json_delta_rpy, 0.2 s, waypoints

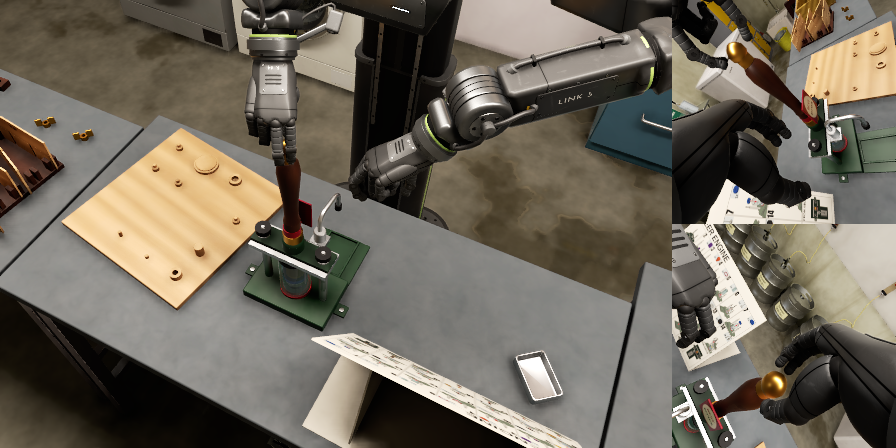R 487 38 399, 0 0 -100, 89 45 0, 37, tips 13 15 104, 20 64 105, 5 64 105, -8 34 55, -18 33 50. L 439 170 321, 0 -1 -100, -50 87 -1, 50, tips 12 -8 104, 20 -70 106, 5 -71 105, -8 -34 56, -18 -33 50. Base. Camera 964 340 985, -53 -25 -81, -45 89 2

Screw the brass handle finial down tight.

{"right": {"position": {"x": -0.6, "y": 0.5, "z": -4.7}, "rotation": {"roll": 0.0, "pitch": 0.1, "yaw": 13.5}, "grip": 0.36, "thumb": {"thumb_x": 0.0, "thumb_y": 2.0, "thumb_z": 0.0}, "index": {"index_x": 0.0, "index_y": -1.0, "index_z": 0.0}, "middle": {"middle_x": 0.0, "middle_y": -2.0, "middle_z": 0.0}, "ring": {"ring_x": 0.0, "ring_y": -1.0, "ring_z": 0.0}, "little": {"little_x": 0.0, "little_y": -1.0, "little_z": 0.0}}, "left": {"position": {"x": -0.2, "y": 0.2, "z": 0.0}, "rotation": {"roll": 0.1, "pitch": 0.1, "yaw": 0.0}, "thumb": {"thumb_x": 0.1, "thumb_y": 0.0, "thumb_z": 0.0}, "index": {"index_x": 0.0, "index_y": 0.6, "index_z": 0.0}, "middle": {"middle_x": 0.0, "middle_y": -0.2, "middle_z": 0.0}, "ring": {"ring_x": 0.0, "ring_y": 0.0, "ring_z": 0.1}, "little": {"little_x": 0.2, "little_y": 0.4, "little_z": -0.3}}}
